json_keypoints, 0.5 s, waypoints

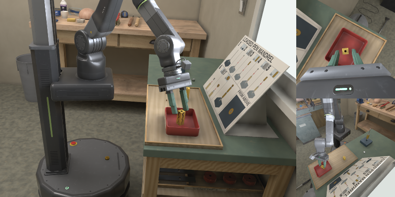R 380 -532 910, 20 -42 -89, -91 -42 0, 40. Camera 109 -1314 1346, 17 88 -44, 98 -16 6
{"arm": {"points": [356.7, -481.2, 1015.8, 407.5, -519.2, 909.6, 352.7, -544.5, 909.5]}}

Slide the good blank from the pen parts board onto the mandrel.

{"arm": {"points": [351.5, -443.5, 1048.7, 408.9, -470.7, 942.5, 360.3, -506.3, 942.5]}}
